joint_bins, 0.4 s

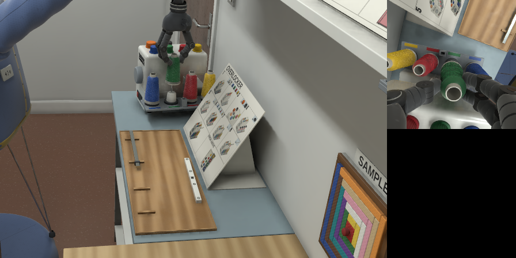R joints 132 4 -112 91 -71 42 -33, 711 152 244, -1 0 -100, -88 -48 1, 31, tips 0 -27 176, 15 26 177, -15 27 178. Torso joints 469. Base. Camera 785 -1751 905, 1 90 -45, 100 3 8

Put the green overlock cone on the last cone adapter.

121 129 129 133 132 119 134 26 128 128 128 128 128 128 128 128 128 128 128 128 128
